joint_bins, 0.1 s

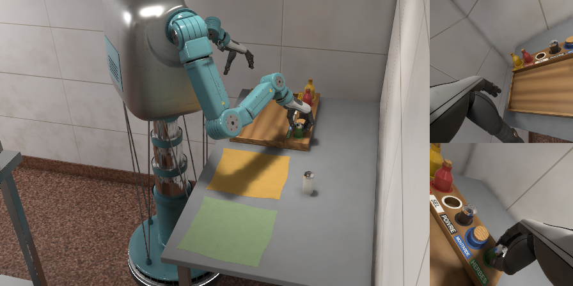R joints 5 30 -22 111 -1 -79 55, 425 -288 73, 0 0 -100, 90 -43 0, 21, tips 15 28 124, 21 64 125, 3 63 125. L joints 10 10 -42 129 -13 -100 39, 360 80 167, 1 0 -100, -100 0 -1, 96, tips 15 12 123, 21 -106 124, 4 -106 125. Torso joints 456. Base. Camera -513 -1673 1147, 32 76 -57, 91 -42 -3

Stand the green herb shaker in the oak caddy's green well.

128 128 128 127 127 129 128 15 128 128 128 128 128 128 128 128 128 128 128 128 128 128 128 128 255 128 128 128 128 128 128 128 128 128 128 128 128 128
